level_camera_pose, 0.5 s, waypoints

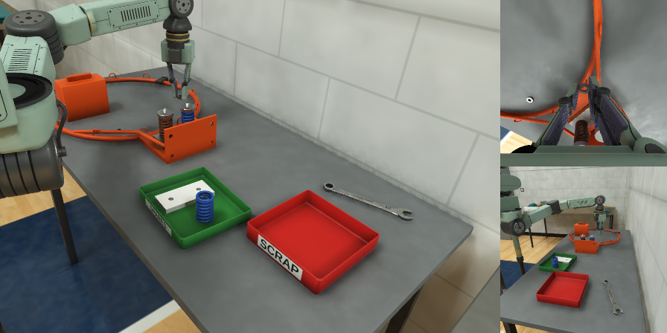R -178 428 1057, 1 100 -1, 100 -1 -7, 16. Base. Camera 536, 4 54 84, 100 -7 0
R456607514501600499600499493016 B500500500

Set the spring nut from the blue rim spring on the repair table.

R450623529500600499568500426010
